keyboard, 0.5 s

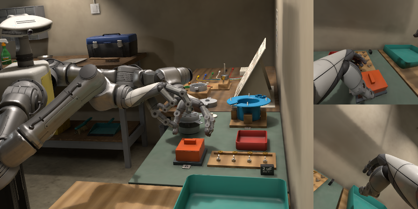R 40 299 972, 68 68 -27, 66 -73 -19, 45, tips 14 20 134, 26 81 136, 6 81 135, -11 43 72. L 79 409 1166, -17 74 -65, -97 0 26, 89, tips 10 1 134, 25 -104 135, 6 -104 135, -11 -104 131. Camera 496, -2 26 97, 100 8 0

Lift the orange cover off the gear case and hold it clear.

R> d18 r3 w4 k5 j1 L> d1
